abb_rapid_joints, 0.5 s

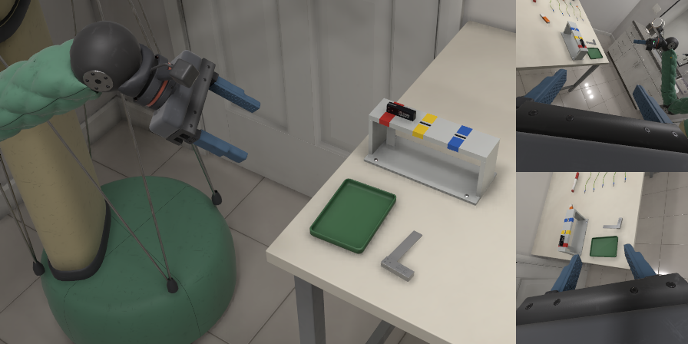R joints -35 19 49 140 -125 71 10, 393 -584 1061, 76 0 -65, -26 -92 -30, 70. L joints 10 10 -10 134 74 -93 173, 530 19 1166, 5 -91 -41, -88 -24 42, 110. Torso joints 858. Camera 463 -1373 1736, -5 72 -69, 100 -1 -9
T_ROB_R: MoveAbsJ [-34.8,18.9,49.5,139.6,-124.5,70.6,9.6], vmax, fine, tool0;
T_ROB_R: g_MoveTo 70.0;
T_ROB_L: MoveAbsJ [9.6,10.3,-9.9,134.3,73.9,-93.3,172.5], vmax, fine, tool0;
T_ROB_L: g_MoveTo 110.0;
Set_torso [858.2];

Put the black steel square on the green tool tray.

T_ROB_R: MoveAbsJ [-22.8,21.4,26.2,140.9,-155.5,86.0,29.1], vmax, fine, tool0;
T_ROB_R: g_MoveTo 50.0;
T_ROB_L: MoveAbsJ [9.5,10.4,-9.8,134.5,73.9,-93.3,172.6], vmax, fine, tool0;
